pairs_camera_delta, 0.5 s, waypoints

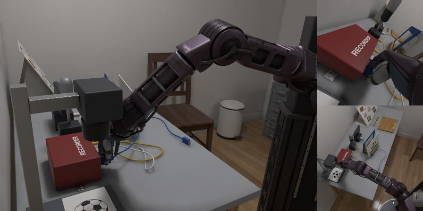R -154 151 721, -19 94 28, -46 -33 82, 16, tips 11 25 104, 17 53 106, 4 54 105, -10 47 102, -24 48 92. Base. Camera 445, 4 -94 -35

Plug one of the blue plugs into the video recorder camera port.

position x=-8 y=+5 z=-14 rotation rx=-0.3 ry=-0.7 rz=-0.5 grip=-14 thumb thumb_x=+4 thumb_y=+21 thumb_z=-8 index index_x=+0 index_y=-14 index_z=-5 middle middle_x=+0 middle_y=-6 middle_z=-2 ring ring_x=+0 ring_y=+0 ring_z=+0 little little_x=+0 little_y=+1 little_z=+0 | base forward=+0 left=+0 turn_left=+0.0
